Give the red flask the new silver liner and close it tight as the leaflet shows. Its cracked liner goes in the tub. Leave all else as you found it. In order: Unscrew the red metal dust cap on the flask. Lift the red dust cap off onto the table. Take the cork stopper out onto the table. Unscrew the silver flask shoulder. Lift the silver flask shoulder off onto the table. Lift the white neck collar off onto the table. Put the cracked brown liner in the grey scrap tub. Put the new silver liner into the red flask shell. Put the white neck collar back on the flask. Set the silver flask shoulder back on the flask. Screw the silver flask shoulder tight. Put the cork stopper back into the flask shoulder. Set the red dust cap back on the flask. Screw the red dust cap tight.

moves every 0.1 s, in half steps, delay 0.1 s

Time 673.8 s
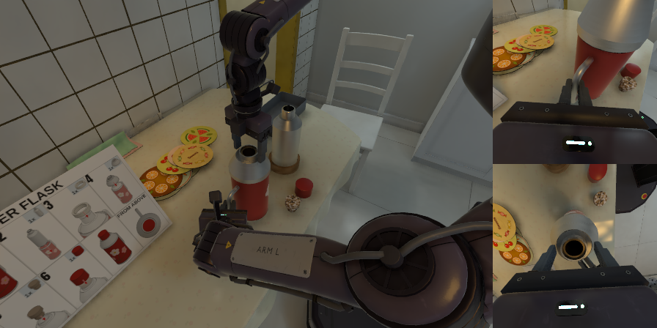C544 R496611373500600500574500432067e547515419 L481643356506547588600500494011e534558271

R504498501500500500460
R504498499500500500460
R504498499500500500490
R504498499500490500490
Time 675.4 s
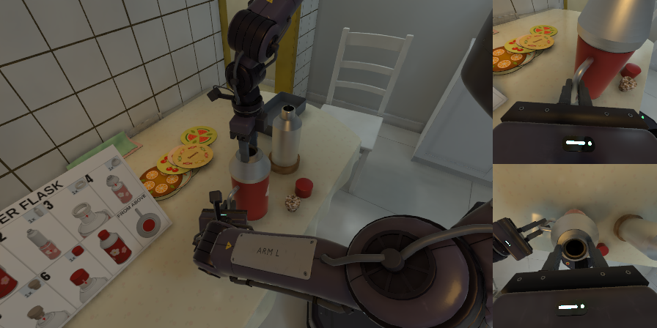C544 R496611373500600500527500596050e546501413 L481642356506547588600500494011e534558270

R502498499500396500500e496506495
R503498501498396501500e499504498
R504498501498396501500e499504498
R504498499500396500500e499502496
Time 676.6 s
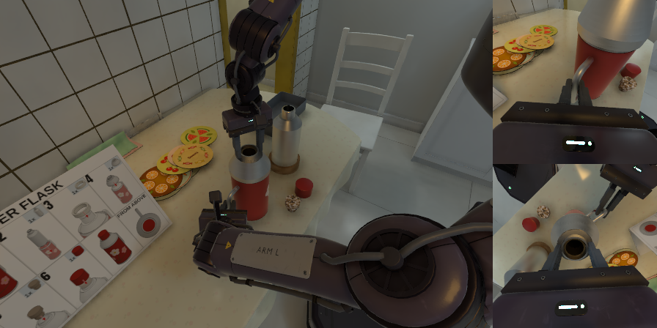C544 R496611374500600500410500456050e546498412 L481642356506547588600500494011e534558270

hold
R504500501499500498525
hold
hold
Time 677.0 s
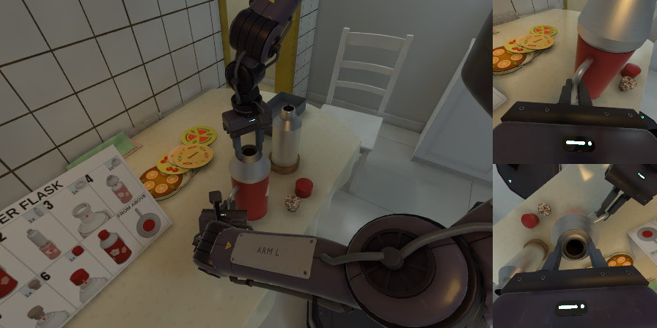C544 R496611374500600500412500453050e545497411 L481643356506547588600500494011e534558271

hold
hold
hold
R503498501
R503498501501528502500
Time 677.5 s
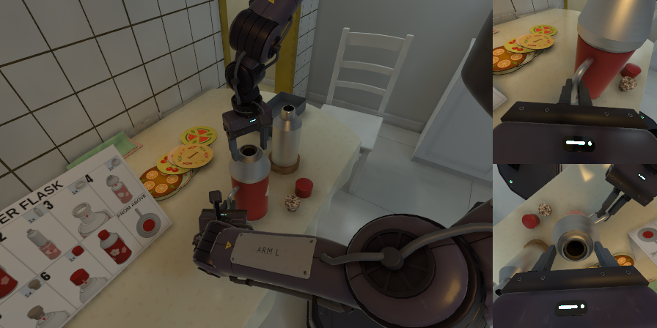C544 R496611373501600500412500453075e545498411 L481643356506547588600500494011e534558271

R502498499501570502500
R504498501500596500500
R504498501500604500500
R503498501500604500500
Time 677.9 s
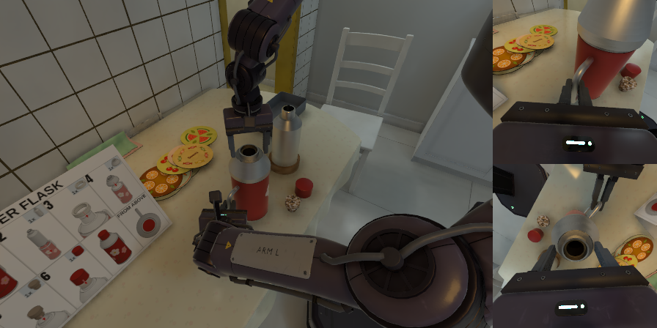C544 R496611373500600500400500495075e546501414 L481643356506547588600500494011e534558271

R502498499500604500500
R502498499500604500500
R503498501500604500500
R504500501500604500500
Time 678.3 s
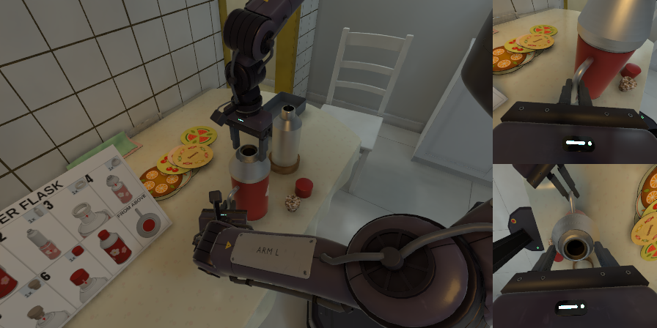C544 R496611373500600500427500568075e546508417 L481643356506547588600500494011e534558271

R504500499500604500500
R502498499500604500500
R503498501500604500500e499512498
R504498501502604499500e498500492
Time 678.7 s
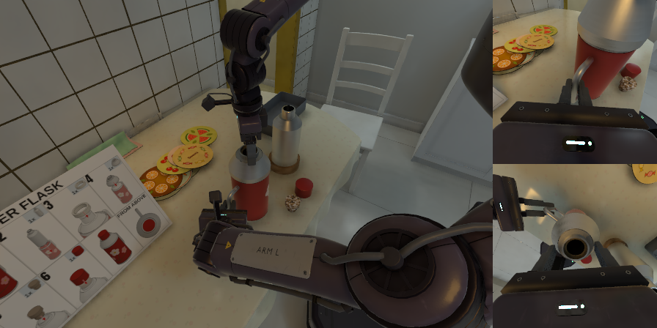C544 R496611373500600499498501600075e548514419 L481643356506547588600500494011e534558271

R504498499502604499500e495500489
R504500499500604500500e496504493
R502500499501604502500e496502493
R503498501501604502500e496502495
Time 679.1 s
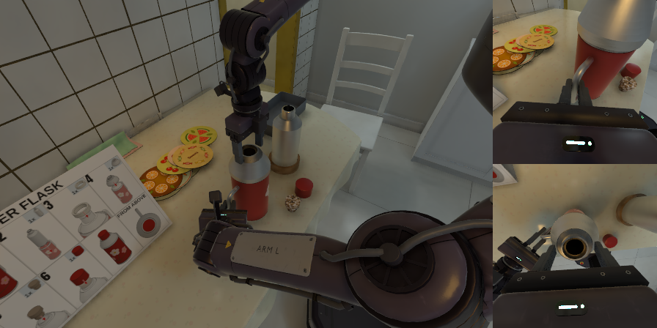C544 R496611373500600500570500572075e548514419 L481643356506547588600500494011e534557271

R503498501500604500500e496502493
R503498501500604500500e498502494
R504498501500604500500e499506496
R504498501500606500500e496500493
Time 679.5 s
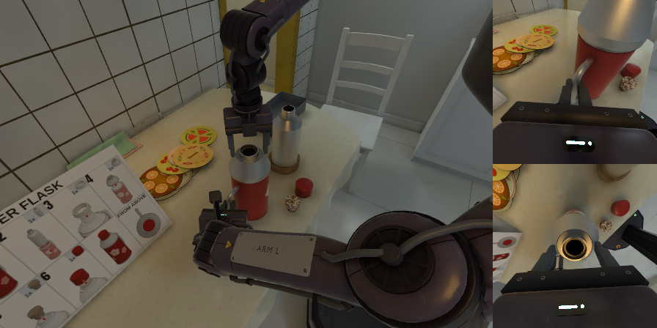C544 R496611373500600500600500501075e547514419 L481643356506547588600500494011e534557271

R502498499500604500500
R502498499500576500500e498510494
R504500501500534500500
R504498501500508500500
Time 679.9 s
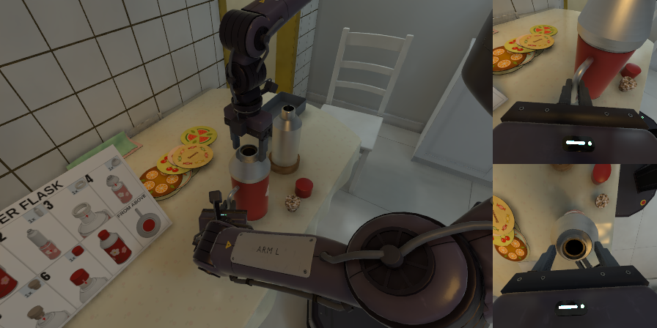C544 R496611373500600500576500435075e548515419 L481643356506547588600500494011e534558271

hold
R502498499500500500460
R502498499500500500460
R504498501500498500460
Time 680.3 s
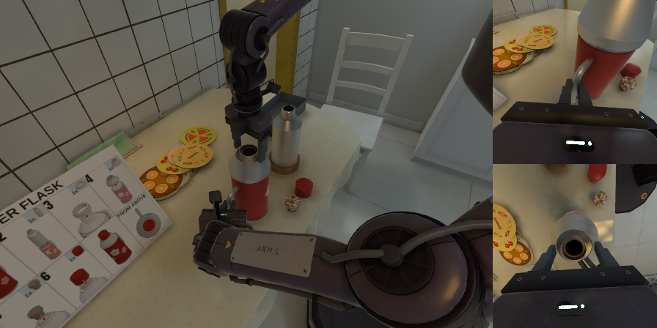C544 R496611373500600500573500432075e548515419 L481643356506547588600500494011e534558271

R504498501
R503498501500500500460
R504498499500500500460
R504498499500500500490
